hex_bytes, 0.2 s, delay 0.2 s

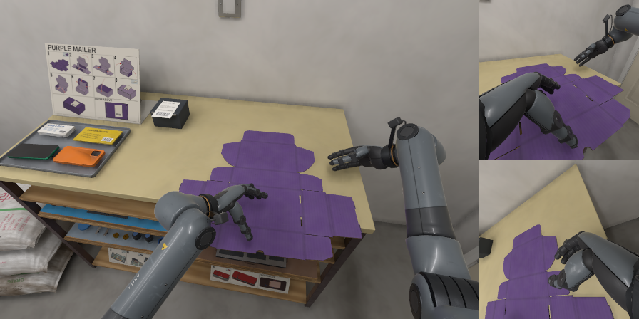R 294 515 519, -92 40 2, 26 57 78, 36, tips 17 21 124, 26 73 125, 6 73 124, -15 73 121. L 40 534 338, 63 77 -9, -30 13 -95, 96, tips 17 13 122, 29 -106 123, 6 -107 125, -18 -107 121. Base. Camera 1445, 0 70 71, 100 0 0

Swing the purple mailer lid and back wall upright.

83B8118028BF943922A0D800800800800800800800800800800800800800800800800800800000800800800800800800800800800800800800800800800
